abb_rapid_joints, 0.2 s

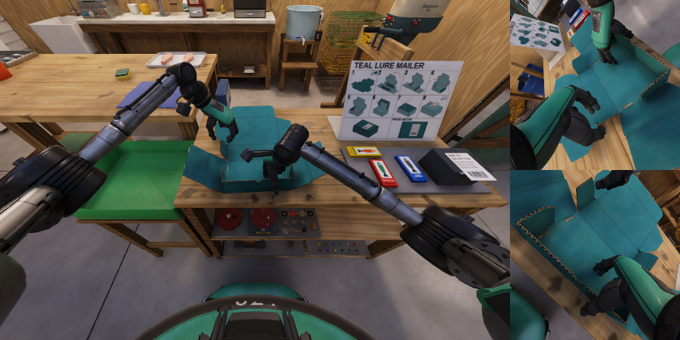R joints 45 30 -54 108 36 -90 44, 445 -57 30, -26 -6 -96, 94 22 -27, 75, tips 14 5 127, 23 97 127, 6 93 125, -9 40 61, -21 39 55. L joints 68 26 -52 69 77 -83 -57, 583 117 108, 9 18 -98, -7 98 17, 34, tips 15 -23 124, 23 -71 125, 6 -71 125, -10 -40 66, -22 -39 59. Torso joints 286. Base. Head 0 46. Camera 113 0 496, 64 0 -77, 0 -100 0
T_ROB_R: MoveAbsJ [44.8,30.0,-54.2,108.3,35.8,-90.3,43.6], vmax, fine, tool0;
T_ROB_R: g_MoveTo 75.1;
T_ROB_R: Set_thumb [14.1,4.9,127.0];
T_ROB_R: Set_index [23.4,96.7,126.7];
T_ROB_R: Set_middle [6.2,93.1,125.4];
T_ROB_R: Set_ring [-9.4,40.5,61.0];
T_ROB_R: Set_little [-20.6,39.3,55.4];
T_ROB_L: MoveAbsJ [68.0,26.3,-52.0,68.8,77.4,-83.0,-56.6], vmax, fine, tool0;
T_ROB_L: g_MoveTo 33.6;
T_ROB_L: Set_thumb [15.2,-22.6,124.3];
T_ROB_L: Set_index [23.3,-71.1,125.3];
T_ROB_L: Set_middle [6.4,-71.2,125.1];
T_ROB_L: Set_ring [-10.1,-40.1,66.1];
T_ROB_L: Set_little [-21.6,-38.6,59.2];
Set_torso [285.5];
Set_base [0.0,0.0,0.0];
Set_head [-0.1,45.7];

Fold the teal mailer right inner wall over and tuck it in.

T_ROB_R: MoveAbsJ [46.4,27.6,-54.5,103.4,38.5,-92.5,41.7], vmax, fine, tool0;
T_ROB_R: g_MoveTo 67.2;
T_ROB_R: Set_thumb [15.1,9.9,127.0];
T_ROB_R: Set_index [23.4,91.7,126.7];
T_ROB_R: Set_middle [6.2,91.8,125.4];
T_ROB_R: Set_ring [-10.4,40.5,58.7];
T_ROB_R: Set_little [-20.5,39.3,54.0];
T_ROB_L: MoveAbsJ [68.2,26.0,-52.0,68.1,77.4,-83.1,-56.9], vmax, fine, tool0;
T_ROB_L: g_MoveTo 33.5;
T_ROB_L: Set_thumb [15.3,-22.5,123.9];
T_ROB_L: Set_index [23.7,-71.0,126.1];
T_ROB_L: Set_middle [6.4,-71.4,125.1];
T_ROB_L: Set_ring [-10.0,-40.2,66.9];
T_ROB_L: Set_little [-21.4,-38.5,59.3];
Set_base [-0.2,0.0,0.0];
